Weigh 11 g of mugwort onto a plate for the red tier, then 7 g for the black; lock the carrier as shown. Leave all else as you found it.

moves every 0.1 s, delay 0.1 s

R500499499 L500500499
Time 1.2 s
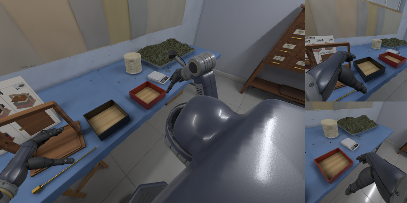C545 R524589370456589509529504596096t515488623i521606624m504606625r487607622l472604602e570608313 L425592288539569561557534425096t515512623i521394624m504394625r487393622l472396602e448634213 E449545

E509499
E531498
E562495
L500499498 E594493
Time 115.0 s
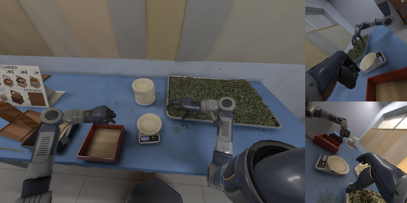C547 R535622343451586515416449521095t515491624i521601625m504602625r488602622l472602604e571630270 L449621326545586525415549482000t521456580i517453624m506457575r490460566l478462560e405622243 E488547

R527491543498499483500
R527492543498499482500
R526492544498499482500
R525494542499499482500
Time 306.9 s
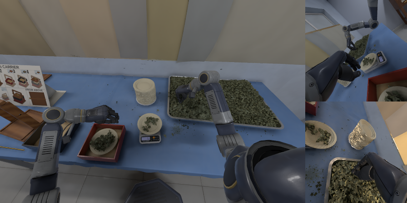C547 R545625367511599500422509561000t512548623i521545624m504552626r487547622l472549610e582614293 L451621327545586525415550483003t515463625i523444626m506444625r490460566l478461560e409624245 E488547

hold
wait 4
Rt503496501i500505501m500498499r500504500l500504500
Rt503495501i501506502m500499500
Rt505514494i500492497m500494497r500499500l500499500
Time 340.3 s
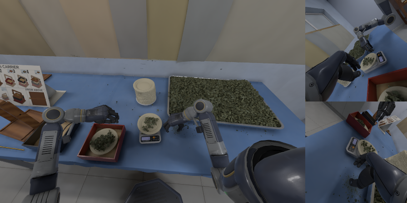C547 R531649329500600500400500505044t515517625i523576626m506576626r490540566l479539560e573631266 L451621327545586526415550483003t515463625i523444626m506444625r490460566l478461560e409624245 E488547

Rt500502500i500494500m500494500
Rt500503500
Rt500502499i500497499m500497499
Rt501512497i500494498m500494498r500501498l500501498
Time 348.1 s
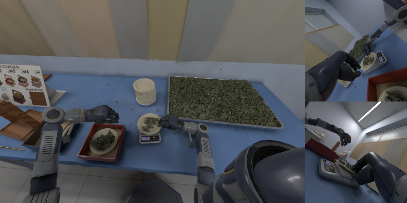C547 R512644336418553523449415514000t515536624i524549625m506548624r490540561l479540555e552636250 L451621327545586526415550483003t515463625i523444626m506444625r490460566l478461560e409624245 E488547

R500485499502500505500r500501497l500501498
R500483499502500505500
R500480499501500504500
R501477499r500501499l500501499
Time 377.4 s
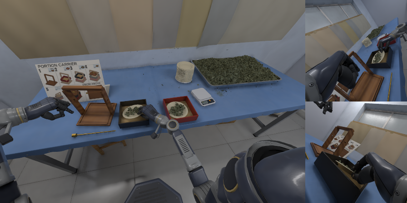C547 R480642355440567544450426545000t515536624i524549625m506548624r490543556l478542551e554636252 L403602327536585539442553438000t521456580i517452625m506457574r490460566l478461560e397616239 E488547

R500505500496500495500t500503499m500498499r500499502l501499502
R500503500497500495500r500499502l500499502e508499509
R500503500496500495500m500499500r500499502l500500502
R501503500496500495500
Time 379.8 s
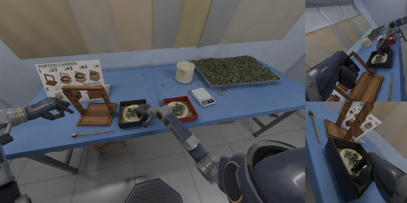C547 R480651355477596517427472563010t515527626i524550626m506552627r490541560l478541554e561631277 L403603327536585539442553438000t521456580i517452625m506457574r490460566l478461560e397616239 E488547

hold
hold
Rt501509498m500495497
Rt500503499i500499500m500498499
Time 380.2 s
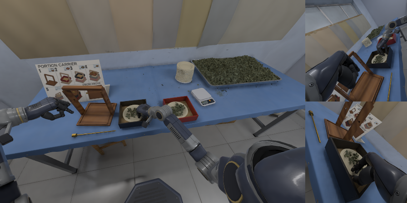C547 R480651355477596517427472563010t515527626i524550626m506552627r490541560l478541554e561631277 L403603327536585539442553438000t521456580i517452625m506457574r490460566l478461560e397616239 E488547

Rt500499500i500501500m500501500
Rt500498500i500502500m500502500
Rt500496500i500503500m500504500
Rt500494500i500504500m500504500
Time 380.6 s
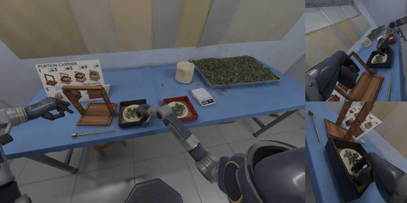C547 R480651355478596516427472563012t515527625i524552626m506554626r490541560l478541554e561631277 L403603327536585539442553438000t521456580i517452625m506457574r490460566l478461560e397616239 E488547

Ri499509499m499510499r500500502l500500502
Rt500496499i500513500m500507499r500499504
Ri500508500r500499505
Rt499498500i500502500m501500500r500499503l500500502
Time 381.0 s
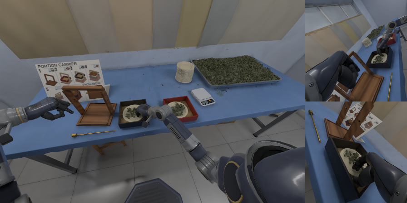C547 R480651355478596516427473563023t515526624i524563625m506563625r490541563l478541556e561631277 L403603327536585539442553438000t521456580i517452625m506457574r490460566l478461560e397616239 E488547

Rm500499500r500500502
hold
Ri500499500
Rl501499501
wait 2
Rl500499501
hold
Rt500499501
hold
Rl501500500
hold
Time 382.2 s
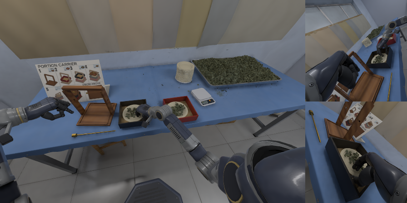C547 R480651355478596516427473563021t515526625i524562625m506562625r490540566l479539559e561631277 L403602327536585539442553438000t521456580i517452625m506457574r490460566l478461560e397616239 E488547

Rt500498500
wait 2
R500496499497500496500
R500491499494500492500
R501485500496500494500t500501500
R502480499t500504500
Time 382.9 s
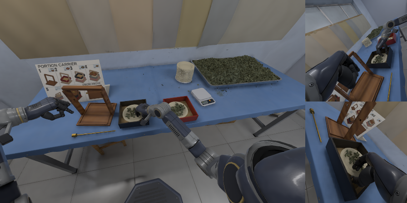C547 R480649355484598511426481564022t515525625i524562625m506562625r490540566l479539559e561629282 L403603327536585539442553438000t521456580i517452625m506457574r490460566l478461560e397616239 E488547

R502476498t500506500
R503473497
R505467496503500504500
R506461495506500508500e507499499
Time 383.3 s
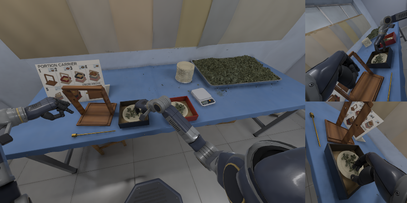C547 R481639354486598510425483564017t515530625i524562625m506562625r490540566l479539559e562626287 L403602327536585539442553438000t521456580i517452625m506457574r490460566l478461560e397616239 E488547

R507456495506499509500
R508453495507499509500
R509453494507500509500
R508457494506500509500
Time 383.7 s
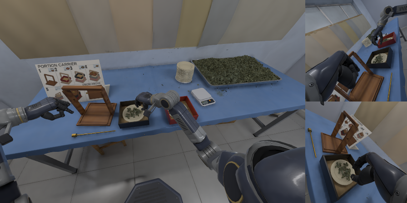C547 R483620353473594520428467561016t515531625i524562625m506562625r490540566l479539559e564626287 L403602327536585539442553438000t521456580i517452625m506457574r490460566l478461560e397616239 E488547

R505473496
R502491498501500502500
hold
hold
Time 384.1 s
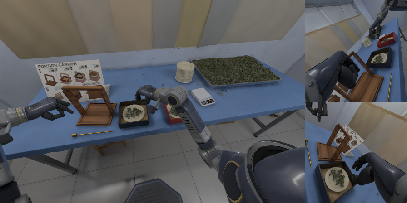C547 R484608351466591525431458559016t515531625i524562625m506562625r490540566l479539559e565625288 L403602327536585539442553438000t521456580i517452625m506457574r490460566l478461560e397616239 E488547

hold
hold
B496502499
B485508494
B472515488
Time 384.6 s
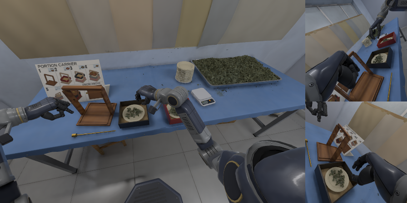C547 R484608351466591525431458559016t515531625i524562625m506562625r490540566l479539559e565625287 L403603327536585539442553438000t521456580i517452625m506457574r490460566l478461560e397616238 E488547

B462521485
B460522485
B465519487
B477512491
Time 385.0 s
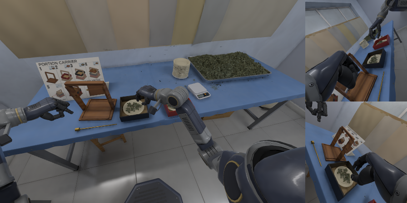C547 R485608351465590525431457559016t515531625i524562625m506562625r490540566l479539559e565625288 L403602327536585539442553438000t521456580i517452625m506457574r490460566l478461560e397617239 E488547

hold
hold
hold
hold
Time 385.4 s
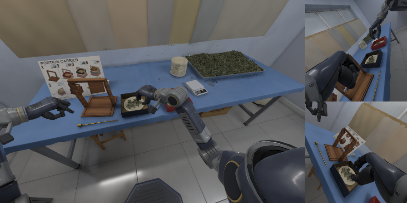C547 R485608352466591525431458559016t515531625i524562625m506562625r490540566l479539559e565625288 L403602328536585539442553438000t521456580i517452625m506457574r490460566l478461560e397616240 E488547

hold
hold
hold
hold
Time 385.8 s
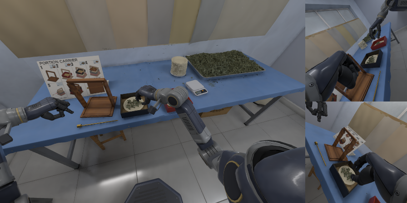C547 R484608351466591525431458559016t515531625i524562625m506562625r490540566l479539559e565625288 L403602327536585539442553438000t521456580i517452625m506457574r490460566l478461560e397616239 E488547

hold
hold
Lt500500501i500499500
Lt500499509i499488503m500500507
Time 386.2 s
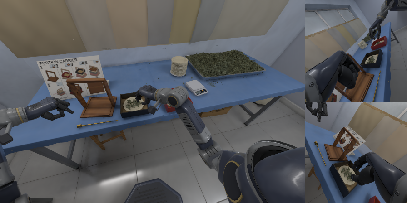C547 R484608351466591525431458559016t515531625i524562625m506562625r490540566l479539559e565625288 L403603327536585539442553438000t521456580i517452625m506457574r490460566l478461560e397616239 E488547

Lt498511533i500474505m499496525
Lt495537542i501453501m499471544l501500500
Lt495554531i504460499m501448541
Lt497545511i505474497m502449524
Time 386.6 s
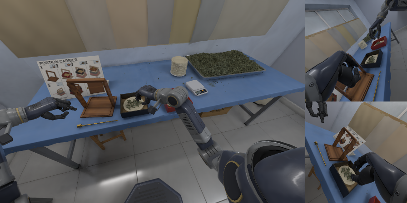C547 R484608351466591525431458559016t515531625i524562625m506562625r490540566l479539559e565625288 L403602327536585539442553438013t519466612i517425629m505451602r490460566l478461560e397616239 E488547

Lt499522499i503488497m501469506
Lt499508498i503493498m500483500
hold
hold
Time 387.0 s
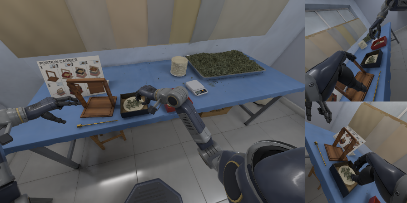C547 R484608351466591525431458559016t515531625i524562625m506562625r490540566l479539559e565625288 L403602327536585539442553438096t515510624i522397625m506399626r490460566l478461560e397616239 E488547

Lt500501500i501499500m500498500
R505500501500501501500t500495500i500506500m500506500 L507500501500499500500t500490501i501506501m500506500
R519500505499504502500t500494500 L527501508499495498500t500484501i500512501m500512500
R531501509499506504500 L546502514499492496500t501486501i500511500m500512500
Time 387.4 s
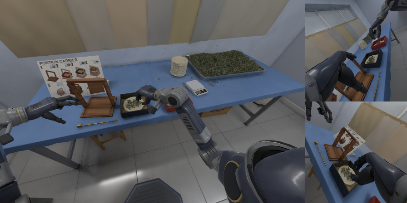C547 R485608352465590525432457560019t515530625i524563625m506563625r490540566l479539559e565625287 L404603328536585539443553437096t514511623i524397625m506395625r490460566l478461560e398617239 E488547

R536502511499506504500 L552503516499490496500m500512500
R536501512498506504500 L552503516498490496500t500493500i500508499m500512500
R535501512498507504500 L551503516499490496500t500497499i500511500m500512500e520512502
R534502511499507504500 L550503516499490496500t500499498i500512500m500512500
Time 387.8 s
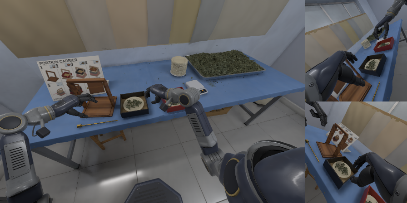C547 R499609357462589526440455567028t515525625i524568625m506568625r490540566l479539559e567628281 L425604335535584541456554429068t515494626i523410625m506412625r490460566l478461560e408624240 E488547

R534502511499507504500 L550503515499490496500t500492499i500512500m500512500
R535501511498507504500 L551503515499490496500t500491500i500512500m500512500
R535501511498507504500 L551503516499490496500t500489500i500507500m500505500
R534501512499507504500 L550504516499490496500t500489500i500505500m500504500
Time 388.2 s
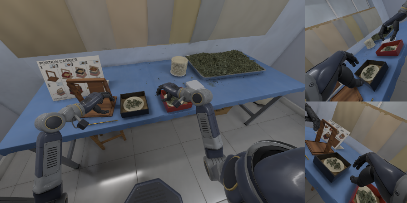C547 R515610362460587528451453574028t515525625i524568625m506568625r490540566l479539559e569630276 L447606343534583545470555422045t515487624i523426625m506427626r490460566l478461560e417628242 E488547

R534502512499507504500 L550504516499490496500t500493500i500501500m500501500
R534501511498507504500e508498497 L550503516498490496500t500493499i500506499m500506499r500500499l500499499
R534501511498507504500 L550504516498490496500t500497500i500502500m500501500r499500500l500499500
R534501511499506504500 L550504517499490496500t500492498i500504499m500504498r500500499l501500499
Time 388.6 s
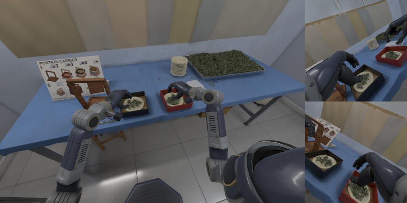C547 R530610368457585531463452580028t515525625i524568625m506568625r490540566l479539559e571629274 L469607350532582547486554417031t515477624i523431625m506432625r490460566l478461560e424629250 E488547

R533502510499506504500 L550504517499490496500t500499500i500499500m500498500r500501500l501500500
R533501511498507504500 L550504516499490496500r501500500e520490533
R533501511498507504500 L549504516499490496500r500500501
R533502510499507504500 L549503517499490496500
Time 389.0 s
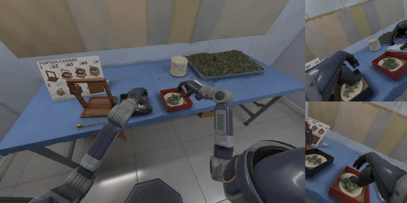C547 R545611373455583533474452584028t515525625i524568625m506568625r490540566l479539559e573629274 L492609358530581550502552415026t515473624i523433625m506432625r490460566l479461559e432627263 E488547

R531503509499507503500 L549503516498490496500
R529505508499506503500 L549503516498490496500
R523509506499505503500 L549503516499489496500
R517514503499504502500 L546505514499490496500e540476523
